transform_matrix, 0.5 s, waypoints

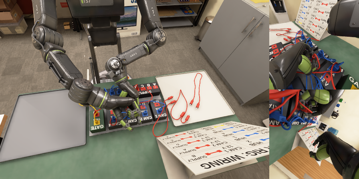R 699 78 166, 83 39 -40, -50 84 -20, 13, tips 15 27 124, 15 67 125, 6 43 74, -10 41 66, -22 39 59. L 586 75 61, 60 -26 -76, -39 -92 1, 1, tips 17 -35 106, 19 -57 109, 6 -45 63, -10 -43 56, -21 -42 51. Base. Camera 848 23 625, -54 16 -82, 21 98 5
right matrix: -0.263 -0.499 0.825 0.699 -0.363 0.844 0.395 0.078 -0.894 -0.196 -0.403 0.166; gripper: 0.013; thumb: 0.015 0.027 0.124; index: 0.015 0.067 0.125; middle: 0.006 0.043 0.074; ring: -0.010 0.041 0.066; little: -0.022 0.039 0.059
left matrix: 0.704 -0.387 0.596 0.586 -0.290 -0.922 -0.256 0.075 0.649 0.007 -0.761 0.061; gripper: 0.001; thumb: 0.017 -0.035 0.106; index: 0.019 -0.057 0.109; middle: 0.006 -0.045 0.063; ring: -0.010 -0.043 0.056; little: -0.021 -0.042 0.051
base: 0.000 0.000 0.000

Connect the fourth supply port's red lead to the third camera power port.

right matrix: -0.263 -0.499 0.825 0.699 -0.363 0.844 0.395 0.078 -0.894 -0.196 -0.404 0.166; middle: 0.006 0.043 0.075; little: -0.021 0.039 0.059
left matrix: 0.707 -0.386 0.593 0.585 -0.290 -0.922 -0.255 0.076 0.645 0.008 -0.764 0.054; gripper: 0.000; thumb: 0.021 -0.059 0.090; index: 0.024 -0.033 0.090; little: -0.021 -0.041 0.052
